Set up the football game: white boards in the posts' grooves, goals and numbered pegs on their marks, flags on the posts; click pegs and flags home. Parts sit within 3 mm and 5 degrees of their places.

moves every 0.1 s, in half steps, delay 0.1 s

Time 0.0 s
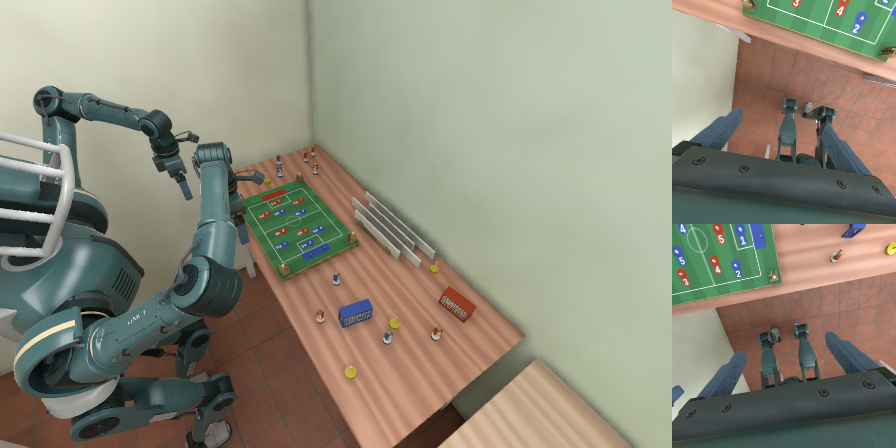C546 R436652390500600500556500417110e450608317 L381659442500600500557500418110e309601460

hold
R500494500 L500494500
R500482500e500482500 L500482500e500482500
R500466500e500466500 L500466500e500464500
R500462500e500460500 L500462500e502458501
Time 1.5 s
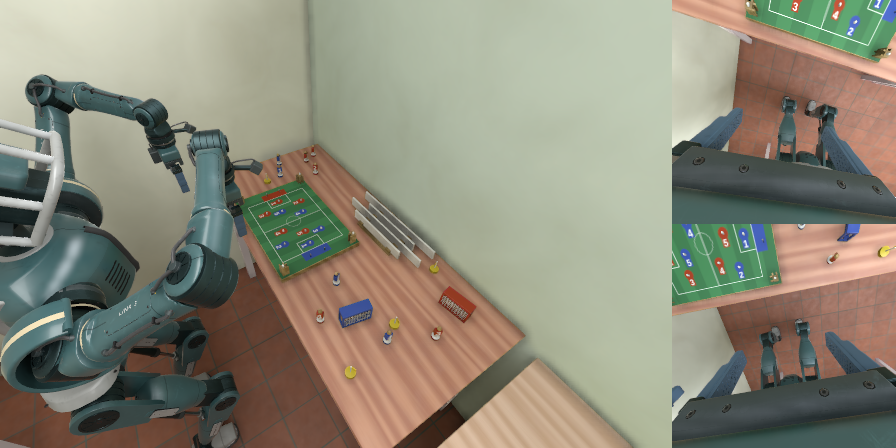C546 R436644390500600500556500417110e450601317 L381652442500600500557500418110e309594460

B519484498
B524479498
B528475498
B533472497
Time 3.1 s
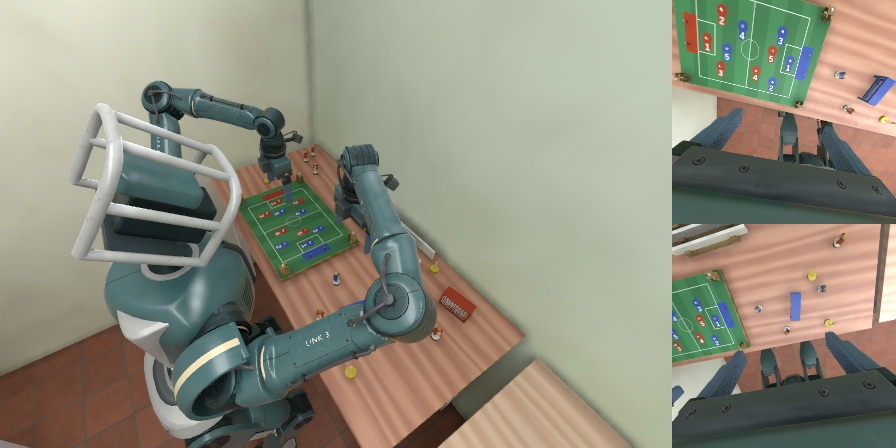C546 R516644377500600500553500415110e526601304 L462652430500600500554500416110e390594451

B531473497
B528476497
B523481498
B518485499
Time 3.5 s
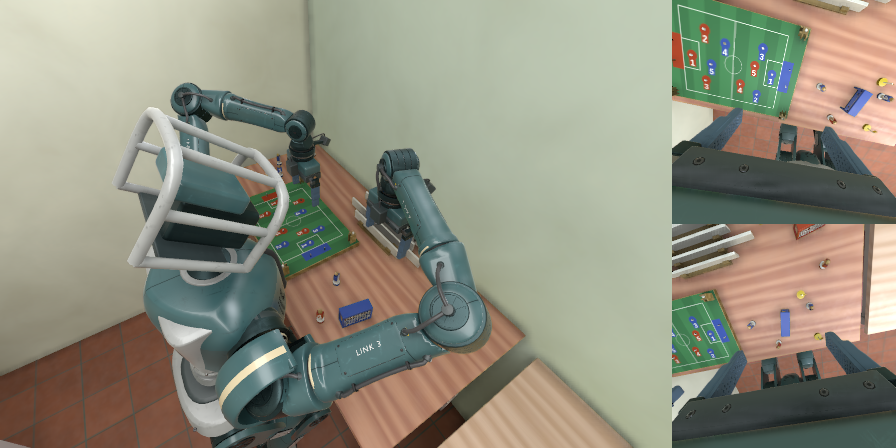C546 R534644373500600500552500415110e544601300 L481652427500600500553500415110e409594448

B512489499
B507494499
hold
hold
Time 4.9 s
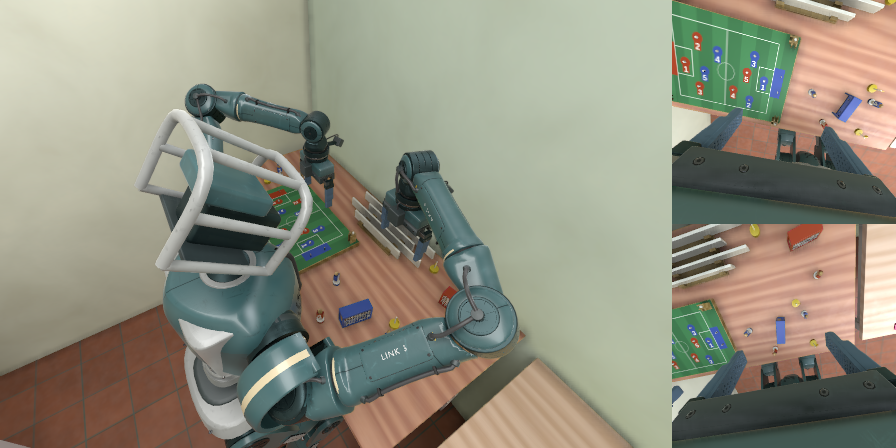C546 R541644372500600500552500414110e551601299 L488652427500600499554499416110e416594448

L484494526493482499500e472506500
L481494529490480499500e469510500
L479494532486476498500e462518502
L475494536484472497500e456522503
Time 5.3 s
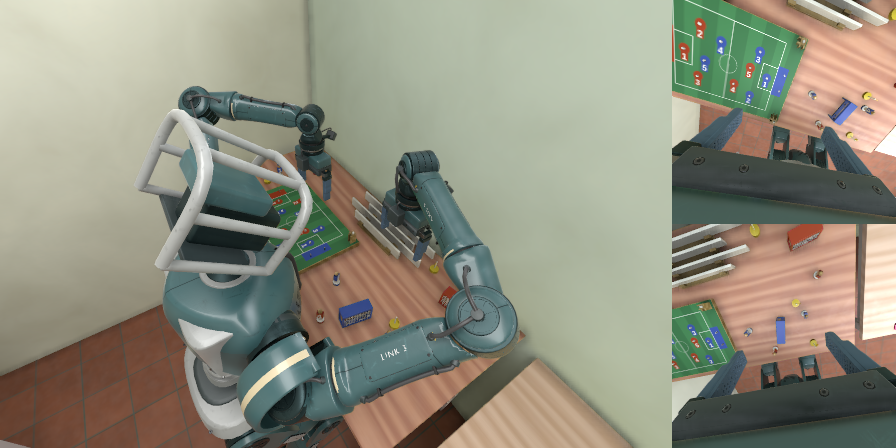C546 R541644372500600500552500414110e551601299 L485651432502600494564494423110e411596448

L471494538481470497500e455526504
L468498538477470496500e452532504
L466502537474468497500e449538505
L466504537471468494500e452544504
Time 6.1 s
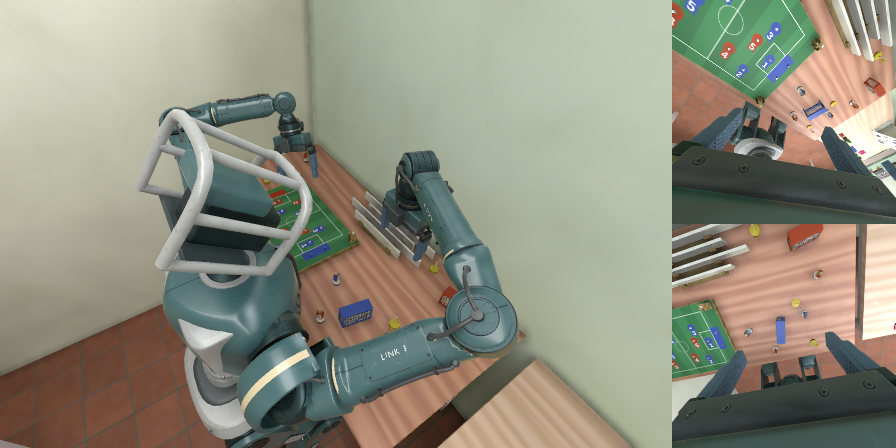C546 R541644372500600500552500414110e551601299 L473652446516590461588469465110e392613450

L483528514454480496500e480572512
L491532508453482497500e488578514
L497534503453488497500e498576514
L511540506457494493500e509582518
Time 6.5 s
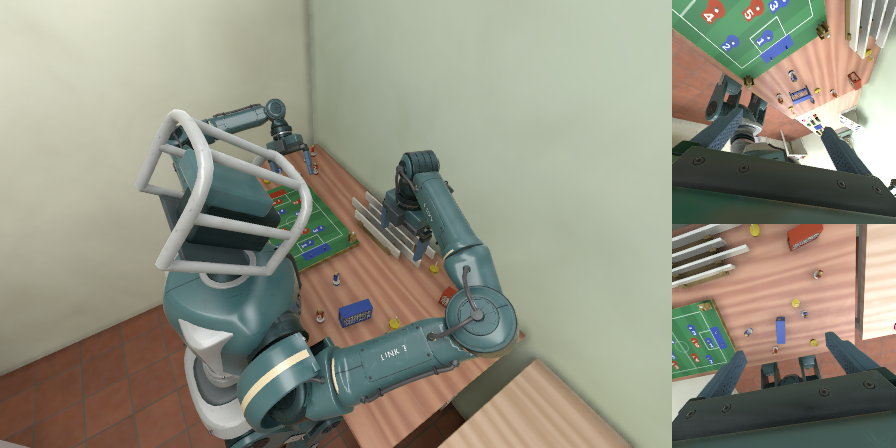C546 R541644372500600500552500414110e551601299 L469657449527573437591459492110e387628453

L532556524475506474500e526592522
L557574545502518454500e545592524
L571586552520526444500e562582523
L588586545533530442500e577574523
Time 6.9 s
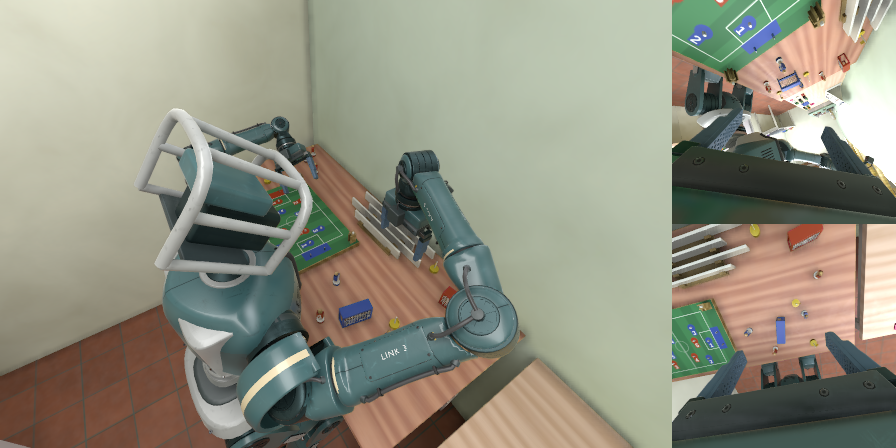C546 R541644372500600500552500414110e551601299 L475668454535554423582443498110e392646457

L594586531536534447500e586560519
L598580519538538451500e595546517
L605574512543544455500e603532513
L610564506546548457500e607514509
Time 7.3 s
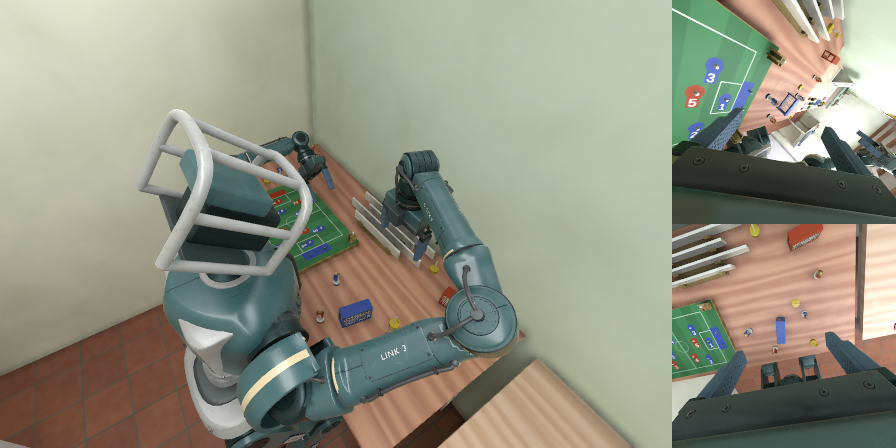C546 R541644372500600500552500414110e551601299 L495685460538556426549420465110e410659461

L607552500549550463500e610500506
L602540499551552467500e603490498
L598530501554556467500e606480495
L589518506553556471500e596472488
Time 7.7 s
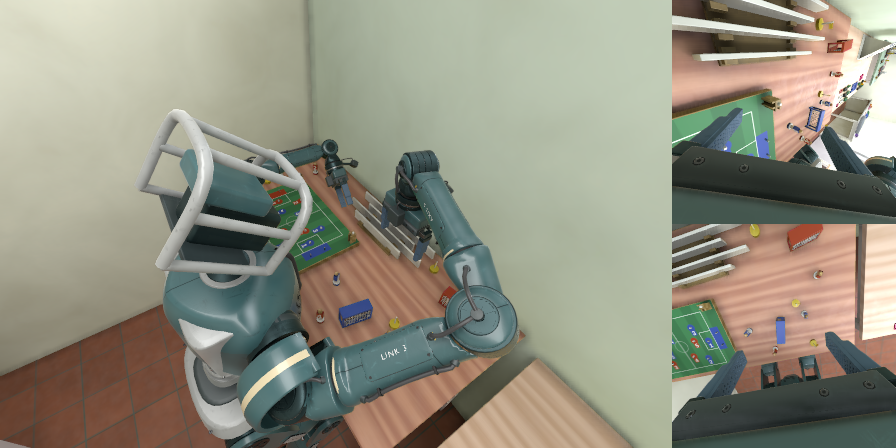C546 R541644372500600500552500414110e551601299 L517696460530570435507430429110e433660462

L579510508553556477500e584466484
L572504500551558483500e582460480
L561498489546556492500e576454477
L550492484541550498500e569454477
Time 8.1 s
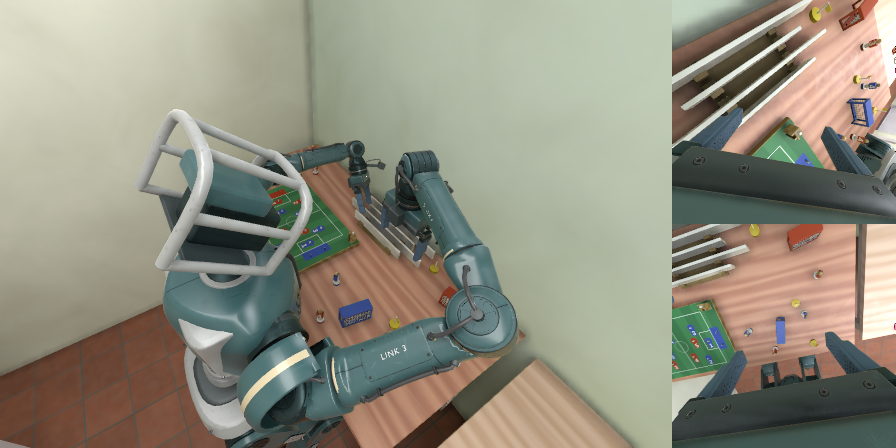C546 R541644372500600500552500414110e551601299 L534699461520586453464462415110e453654459

L540488489536544501500e563458474
L535482493534542503500e556456474
L530478499531536503500e546458476
L526474503529532503500e537460474
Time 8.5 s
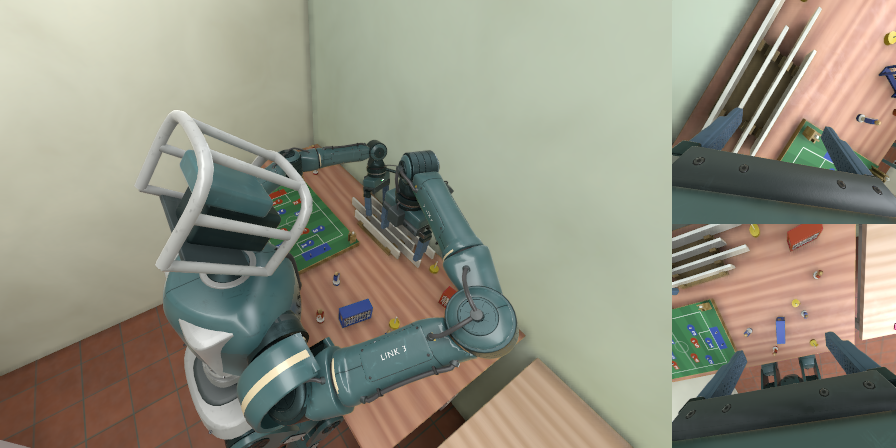C546 R541644372500600500552500414110e551601299 L543697458507596473435484425110e466644453

L522476505526528503500e533464476
L519476505523524504500
L516476506520520504500
L511482506516514503500
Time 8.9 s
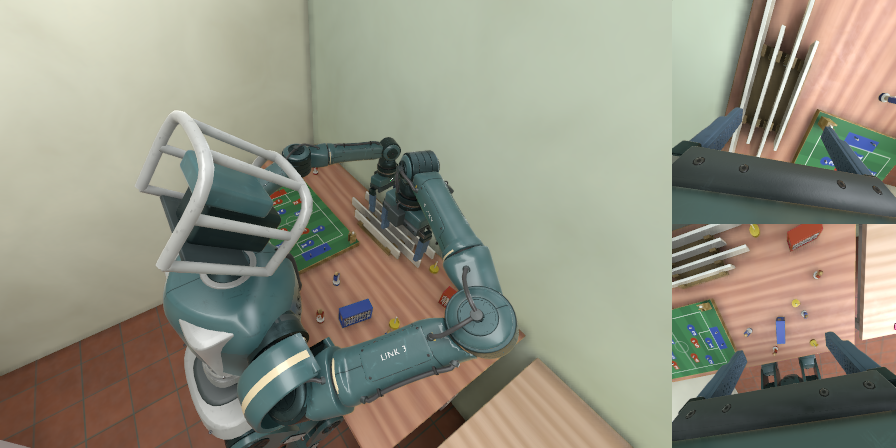C546 R541644372500600500552500414110e551601299 L548691459502600491421496439110e473637448

L509486505512510502500
L505492504e508488494
L502496501503502500500
hold
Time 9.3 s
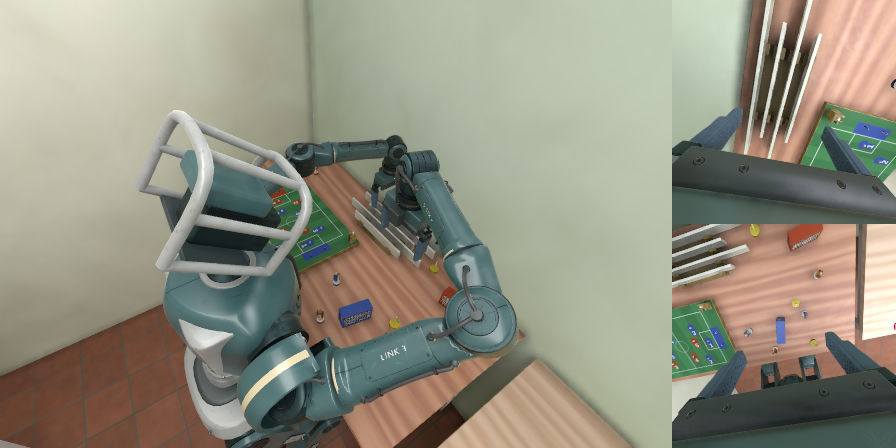C546 R541644372500600500552500415110e551601299 L550688460500600500417500445110e476634445

hold
hold
R508500491500506500500 L501512498499500502460
R515500482500514500500 L500528497499500502460
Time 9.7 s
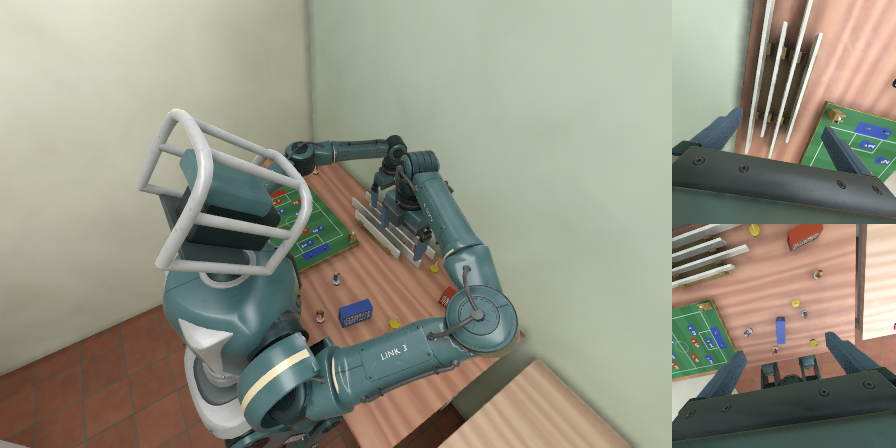C546 R541644372500600500552500415110e551601299 L550688460500600500416500445110e476634446

R528500466500524500500 L500556497499500502460
R540500455500532500500 L500576500500500500460
R548500446500538500500 L500588500500500500460
R550500443500540500500 L500586500500500500460
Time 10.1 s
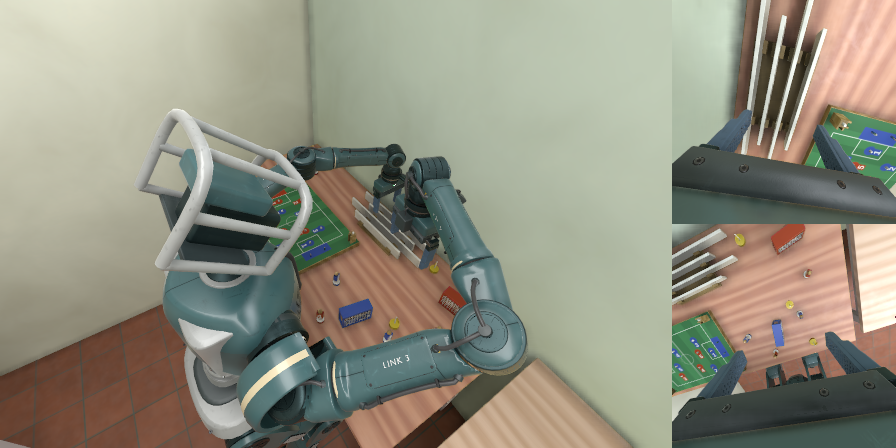C546 R546644366500600500538500408110e552601292 L550698460499600500416499445082e476639446

R550500440500540500500e499504442 L499568502500500500460
R547500443500540500500 L500542500501500498460
R547498443500540500500 L500518500501500498465
R549498442500540500500
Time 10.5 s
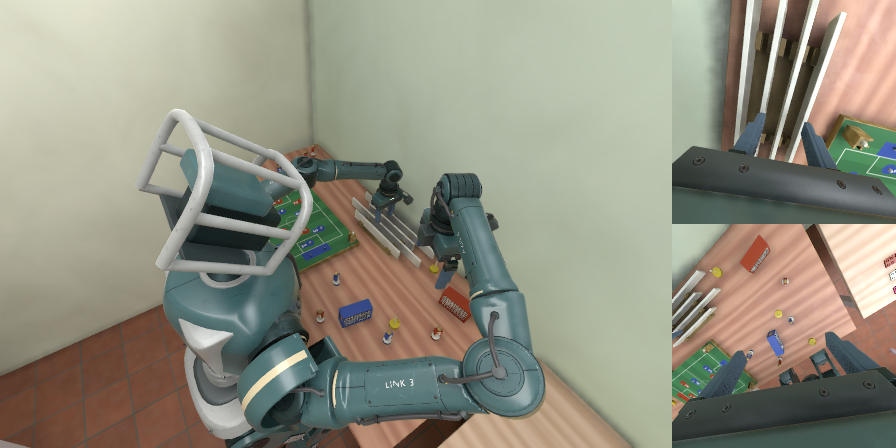C546 R558644352500600500506500400110e553604277 L550713459500600500416499445042e477647445

R549500442500540500500
R547500443498540499500
R550500443498542499500e491508458
R550500443500540500500e489506460 Le501492498
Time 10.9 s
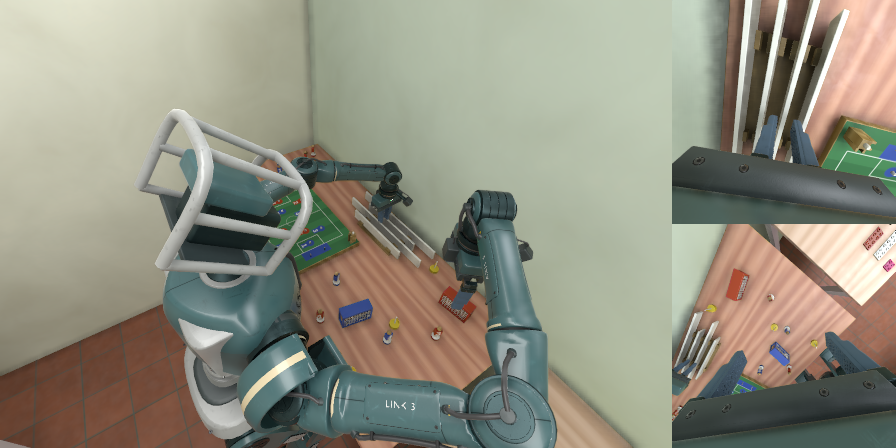C546 R567644341500600500480500402110e552606270 L550713459500600500416500445020e477647445

R550498443500540500500
R549500442500540500500
R547500443500540500500
R549502444500540500500
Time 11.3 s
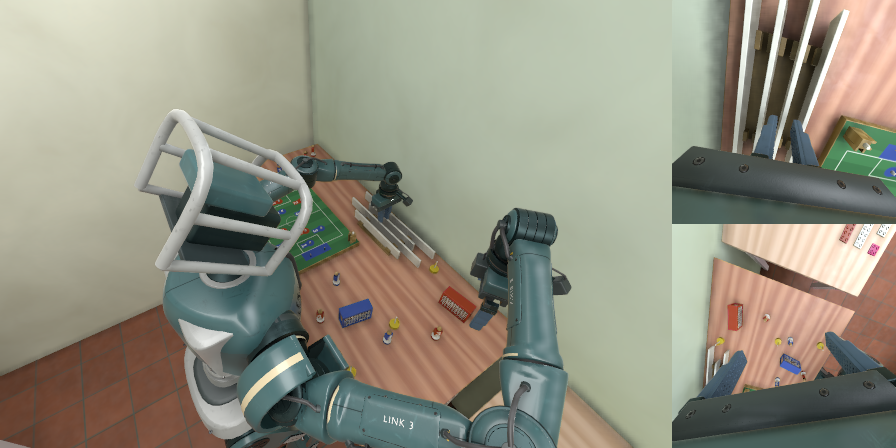C546 R577644329499600500453500412110e550608262 L550713460500600500416500445020e477646445

R549514444498540499500
R547530443498540499500
R542558449500536500500
R539582457500532500500e497534469
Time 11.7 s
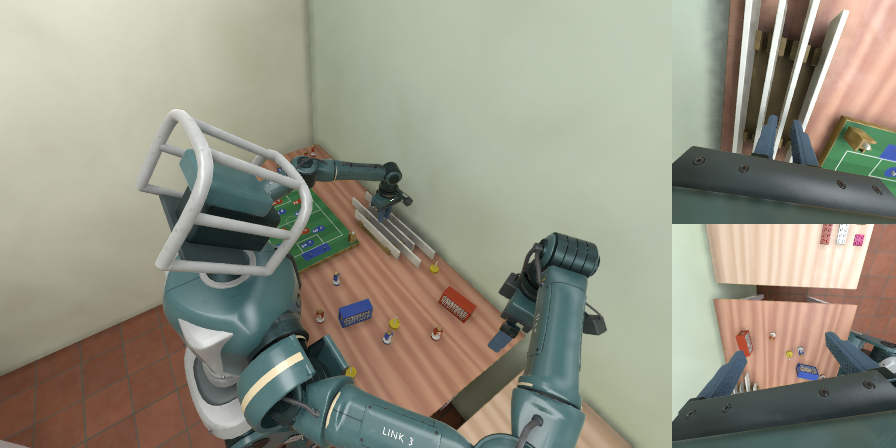C546 R587647317500600500429500429110e549612256 L550713459500600500416500445020e477646445

R530598467500522500500e497534472
R521602478500514500500
R512604486500510500500
R506598492
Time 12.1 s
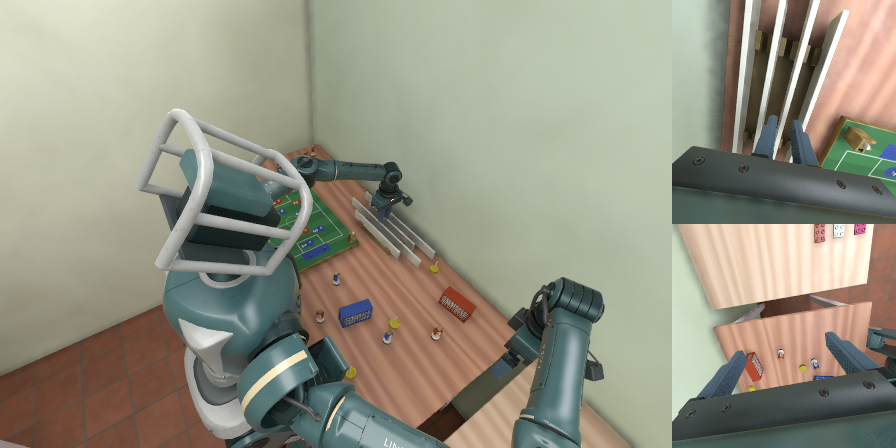C546 R593666310499600500418500443110e549620250 L550713459500600500416500445020e477646445

R503578497
R501550498
R500526500500502500500
hold
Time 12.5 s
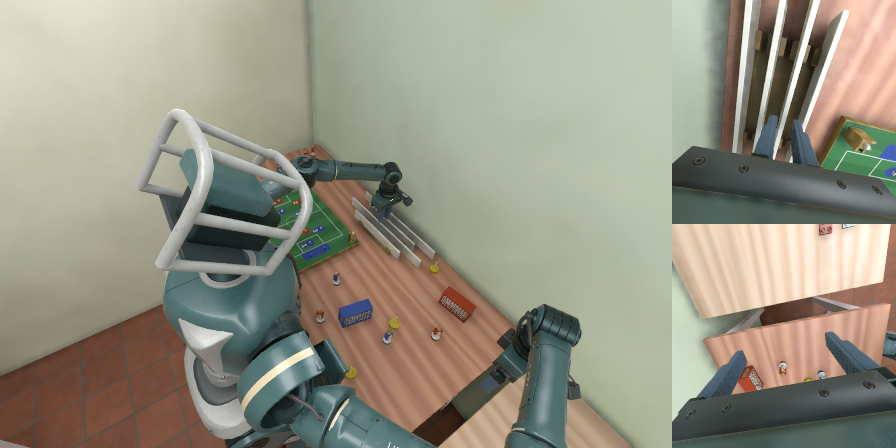C546 R594683309500600500416500445110e550626248 L550713459500600500416500445020e477646445

hold
hold
hold
L502512494500502500500
L505526488
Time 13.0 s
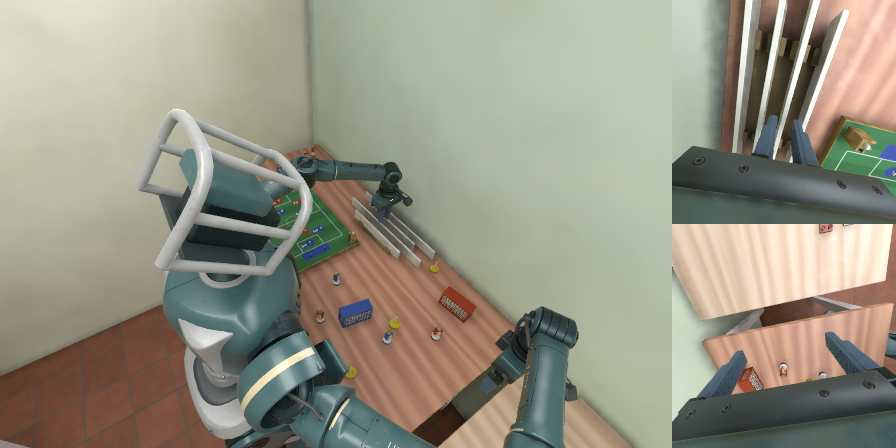C546 R594684309500600500416500446110e550626248 L550713459500600500416500445020e477646445

L505544488
L502550494500502500500
L500546500
L500536500
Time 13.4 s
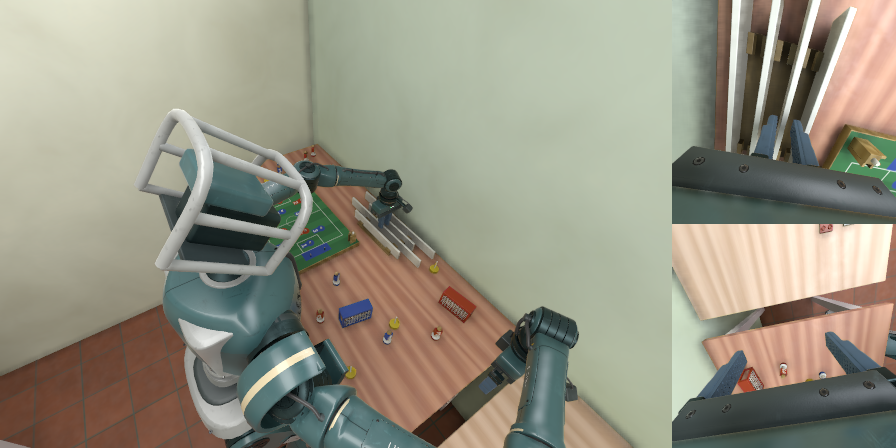C546 R594684309500600500416500446110e550626248 L551721457499600500416499446020e478650443

L500520500
L500508500
hold
L500500500500500500480
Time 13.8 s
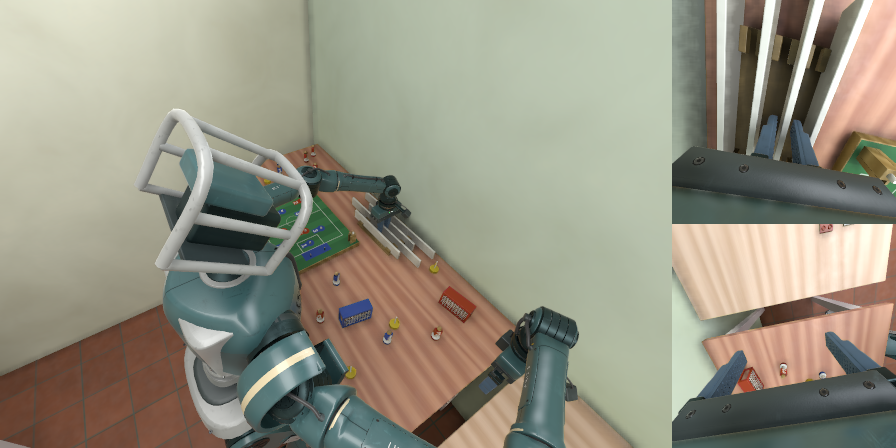C546 R594684309500600500416500446110e550626248 L551726458500600500415499447020e479653442

hold
hold
hold
hold
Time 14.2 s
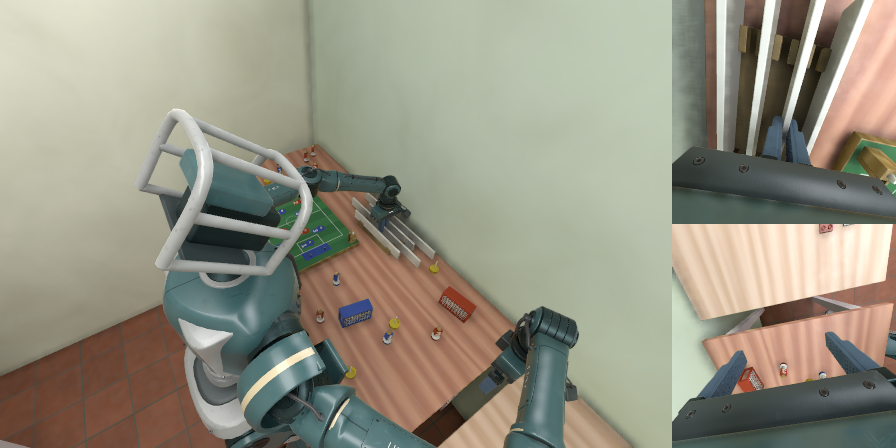C546 R594684309500600500416500446110e550626248 L551726458500600500415499447007e479653442

hold
L492500494
L483500489
L476500485499500502500
L474500484
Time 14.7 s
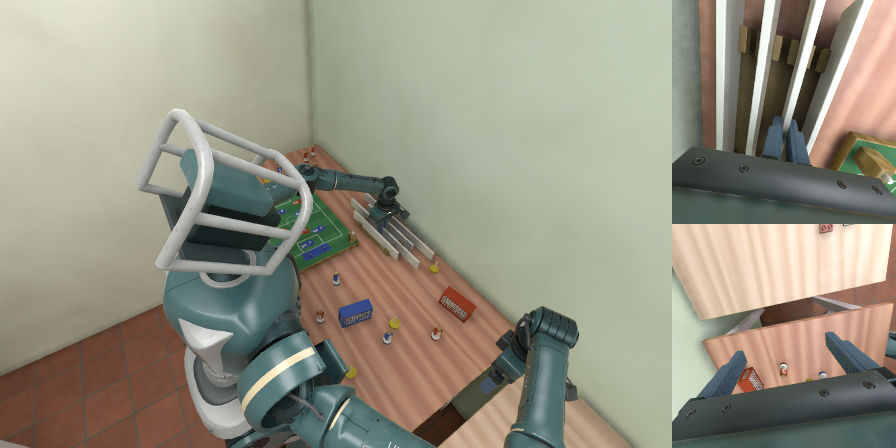C546 R594684309500600500416500446110e550626248 L549726456500600500415500447007e477652444

L473498483
L473498483e472488524
Re497494500 L476498485e477488518
L482498487e484492513
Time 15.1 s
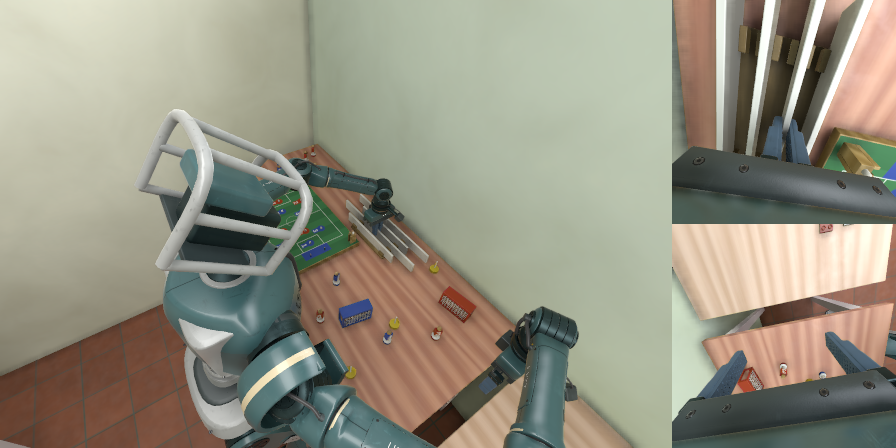C546 R594684309500600500416500446110e550626248 L543726453499600500415499447007e471651449

L489498491
hold
hold
hold
L500484500
